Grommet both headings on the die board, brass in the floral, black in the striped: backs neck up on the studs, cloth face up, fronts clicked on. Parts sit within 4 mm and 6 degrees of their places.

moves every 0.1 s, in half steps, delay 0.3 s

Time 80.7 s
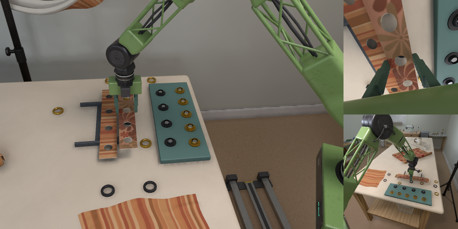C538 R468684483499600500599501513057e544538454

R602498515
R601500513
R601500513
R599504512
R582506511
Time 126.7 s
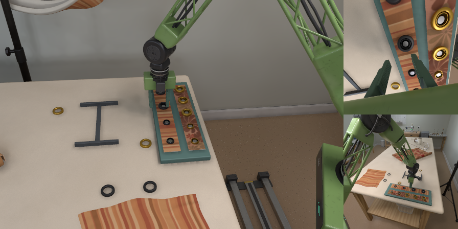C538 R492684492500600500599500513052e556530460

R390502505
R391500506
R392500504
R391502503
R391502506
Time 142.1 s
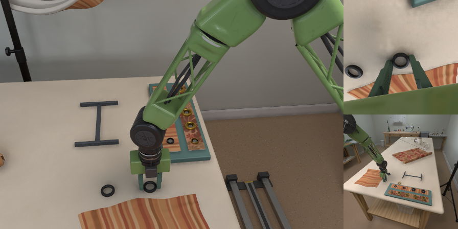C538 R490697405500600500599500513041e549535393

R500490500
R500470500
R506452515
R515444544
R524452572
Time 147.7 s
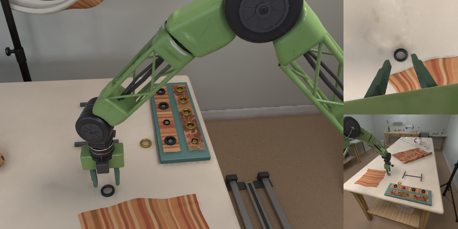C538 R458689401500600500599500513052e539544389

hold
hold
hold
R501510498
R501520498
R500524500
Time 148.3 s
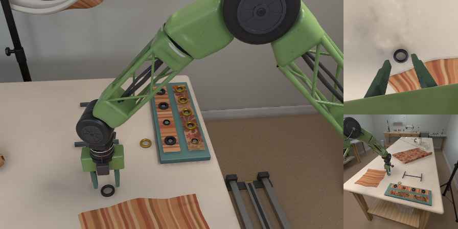C538 R458690401500600500599500513052e539544389

R500522500
R500520500
R500514500
R500506500
hold
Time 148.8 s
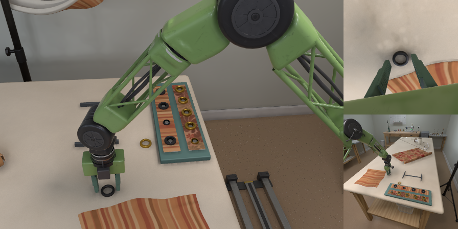C538 R459695401500600500599500513052e536547389

hold
R500500500500500500482
hold
hold
hold
hold
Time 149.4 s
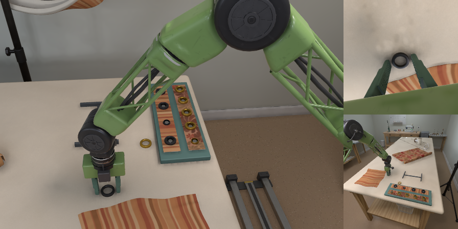C538 R459697401500600500599500513049e535548389

R500500500500500500492
R500492500
R500476500
R505456509500504500500
R517442530500512500500
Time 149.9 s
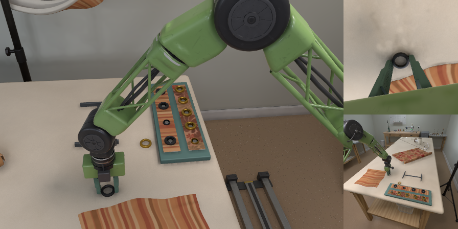C538 R459697401500600500599500513041e535548389

R531450554500520500500
R542468571500524500500
R549488582498526499500
R551496586498526499500
R549498585501526498500
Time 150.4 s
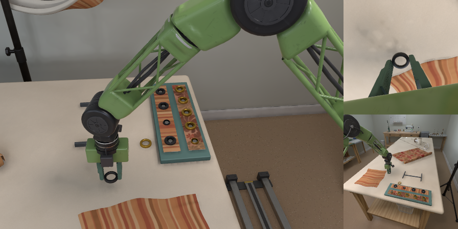C538 R462686407499600500600501504041e543540392

R550500583501526498500
R551500586501526498500
R551500586500526500500
R549500585500526500500
R551500586501526498500
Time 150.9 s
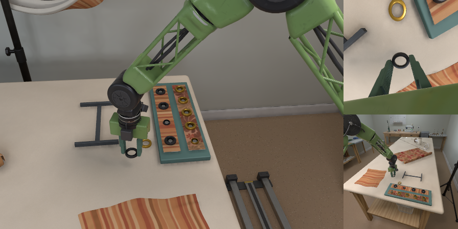C538 R476684430500600500598500479041e551536406

R551500586501526498500
R549500585502526501500
R549500582502526501500
R547504581500526500500
R540506567500524500500
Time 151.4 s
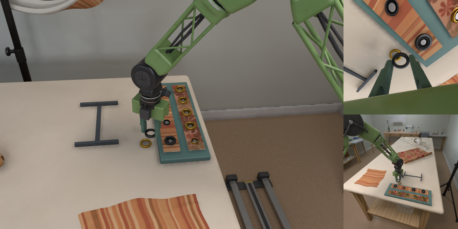C538 R490684454500600500589499455041e559534421

R529508547501516498500
R515510526501508498500
R504512511
R500510503
hold
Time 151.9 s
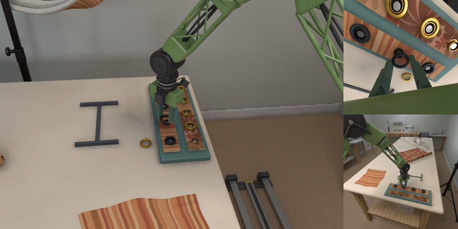C538 R502685474500600500577500437041e565534433

R500502500
hold
hold
hold
R501504498
R501508498
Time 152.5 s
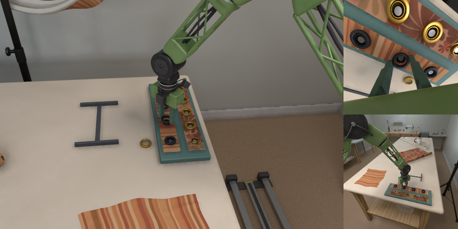C538 R502687475500600500577500436041e565536434

R500510500
R500512500
R500512500
R500510500
hold
R500502500
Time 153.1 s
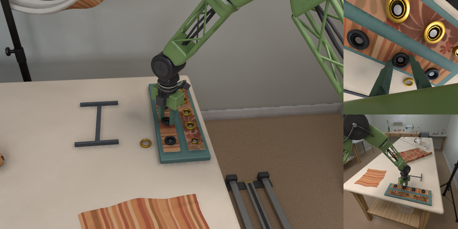C538 R502689475500600500577500436041e564537435

hold
hold
R500502500500500500511
R500500500
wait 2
R500498500
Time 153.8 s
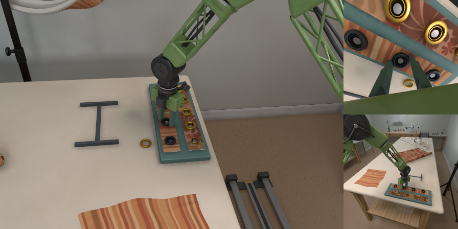C538 R502690475500600500577500436042e563537435

R500496500
R497488497
R492474491
R477470471
R453476443
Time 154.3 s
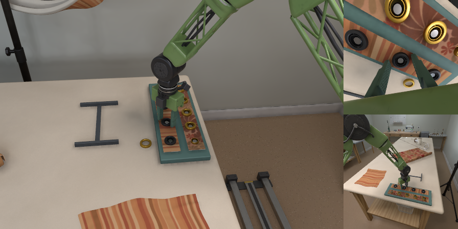C538 R502690475500600500577500436052e564537435

R436490424
R434502420
R444514433
R462524455
R482524478
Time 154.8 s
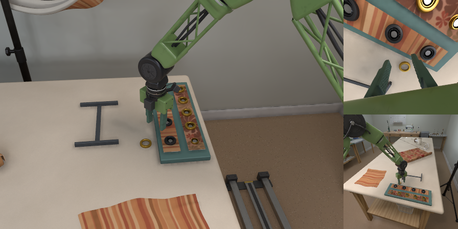C538 R491684461500600500577500436052e561535426

R494518492
R498510499
hold
R502502501
hold
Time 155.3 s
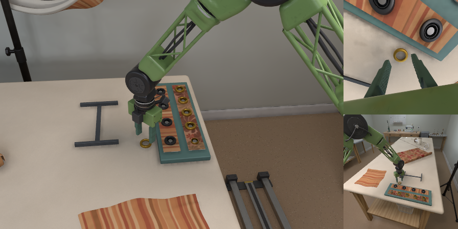C538 R484690453500600500577500436052e553539421

hold
hold
R500510500
R500522500
R498526499
R500522500
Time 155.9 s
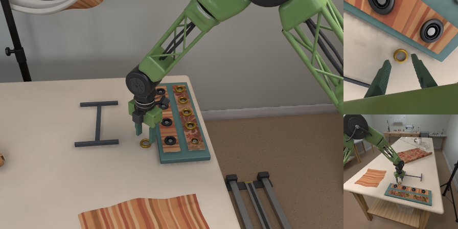C538 R484690453500600500577500436052e553539421

R500518500
R500514500
R500508500
hold
hold
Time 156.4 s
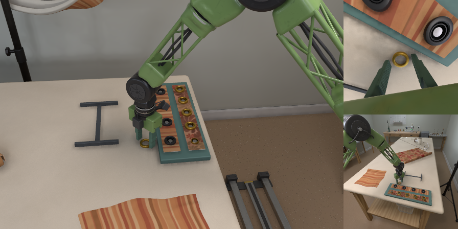C538 R484696453500600500577500436052e550543422

hold
R500500500500500500482
hold
hold
hold
hold
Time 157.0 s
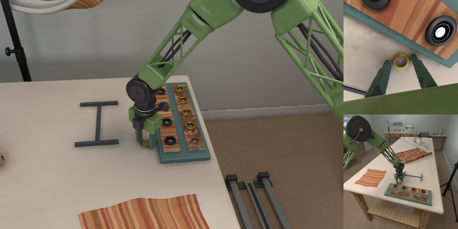C538 R484697453500600500577500436048e550543423

R500500500500500500492
R500490500
R500474500
R513456500
R535444498
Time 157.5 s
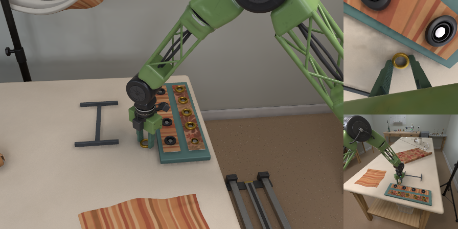C538 R484697453500600500577500436040e550543423

R563450495
R586470493
R596488494
R598496495
R598500495
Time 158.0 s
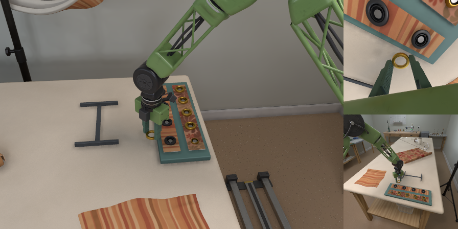C538 R492686452500600500577500436040e559534420

R596502494
R582504495
R556508495
R530512499
R513512500
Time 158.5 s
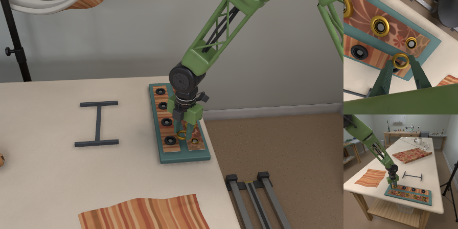C538 R518684451500600500577500436040e573523421

R502508501
R497506500
hold
hold
hold
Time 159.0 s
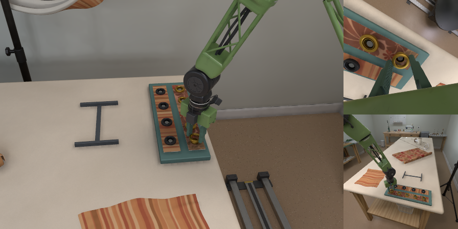C538 R527687450500600500577500436040e575522422

R500504500
R500510500
R500512500
R500512500
R500510500
R500510500
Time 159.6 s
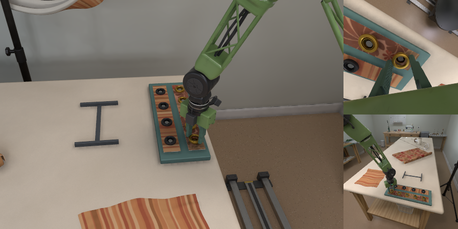C538 R527688450500600500577500436040e574523422

hold
hold
hold
R500502500500500500510
hold
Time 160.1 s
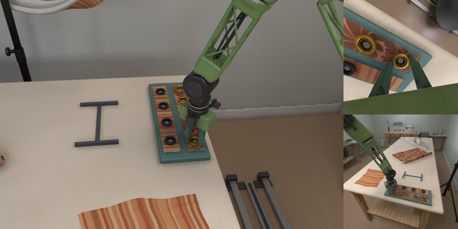C538 R527690450500600500577500436040e573525423

hold
R500498500
hold
R500498500
R500496500
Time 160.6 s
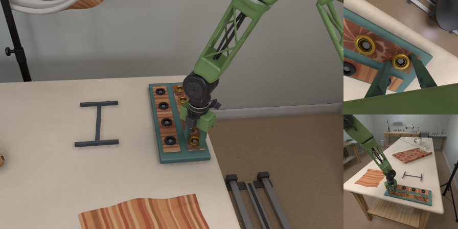C538 R527691450500600500577500436051e573525423

R500488500
R500482500
R500480500
R500482500
R500494500
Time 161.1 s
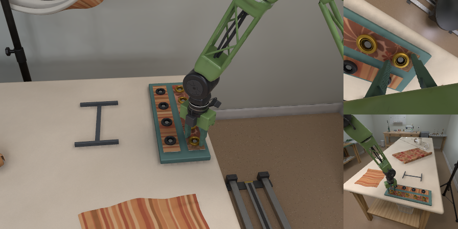C538 R527689450500600500577500436051e574524423

R500506500
R500508500
R500504500
hold
hold
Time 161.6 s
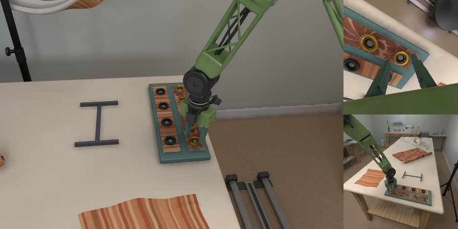C538 R527687450500600500577500436051e575522422

hold
R500500500500500500471
hold
hold
hold
hold
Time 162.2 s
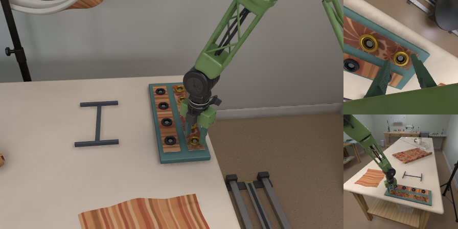C538 R527687450500600500577500436048e575523422

hold
R500502500
R500508500
R500516500
R500520500
R499522502
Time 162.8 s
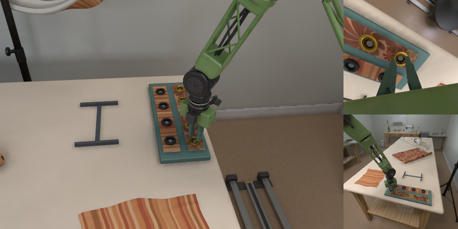C538 R527687450500600500577500436022e575523422

R500524500
R500534500
R500536500
hold
hold
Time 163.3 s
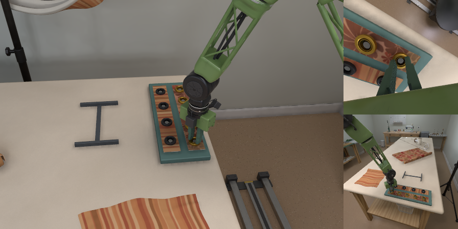C538 R527690450500600500577500436022e573525424

R500510500
R499488507
R496482536
R492484566
R489498579
R489502576
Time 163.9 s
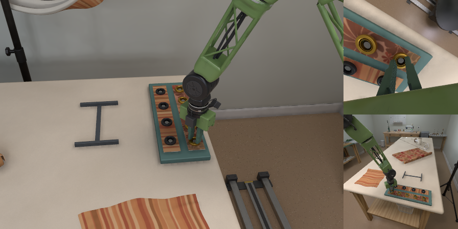C538 R527690451500600500577500436022e574524423

R492506553
R497512529
R500516510
R500518503
R500524500
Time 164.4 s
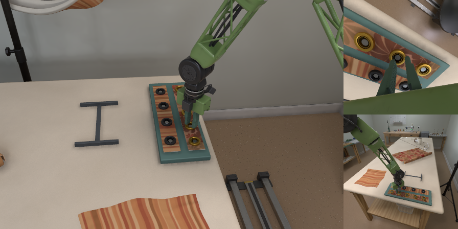C538 R524689469500600500577500436022e575528433

R500534500
R501536498
hold
hold
R500512500
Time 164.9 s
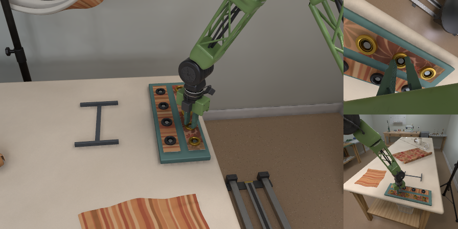C538 R524690470500600500577500436022e573529435

R501490506
R496482533
R492484566
R488496581
R490504575
R493506552
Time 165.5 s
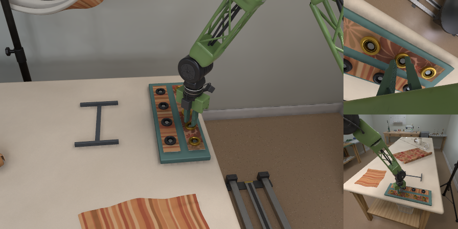C538 R524688473500600500577500436022e575529436

R497510529
R498516509
R499522502
R499526502
R500534500
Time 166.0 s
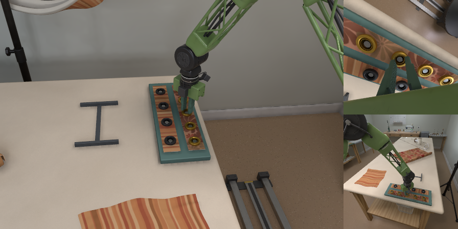C538 R522689490500600500577500436022e575534445

R500536500
hold
hold
R500512500
R498490506
R495482535
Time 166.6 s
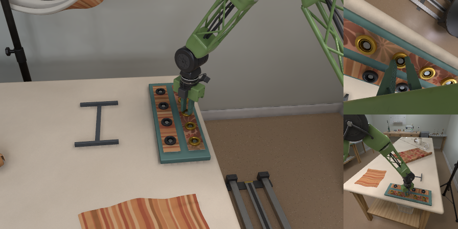C538 R522690490500600500577500436022e574535446

R492484566
R490496580
R490504575
R493506552
R495512527
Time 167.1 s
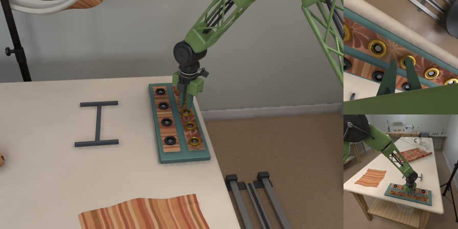C538 R521688498500600500577500436022e576536449

R497514510
R499520504
R500526500
R500536500
R500538500
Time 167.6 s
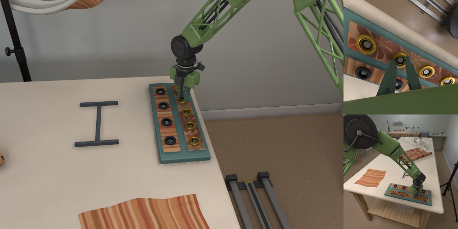C538 R519690510500600500577500436022e575541456

hold
hold
R502512501
R501490506
R496482536
R492484566
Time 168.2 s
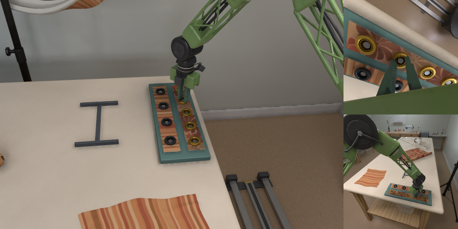C538 R519690510500600500577500436022e574542456

R490498580
R490504575
R493506552
R495512527
R497514510
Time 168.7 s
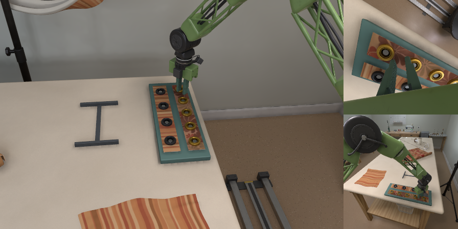C538 R517688522500600500577500436022e576545462

R500520503
R500526500
R500534500
R500536500
hold
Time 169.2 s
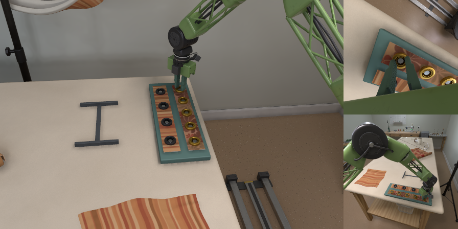C538 R516690530500600500577500436022e575550467

hold
R500512500
R494490498
R464482491
R432484482
R417498478
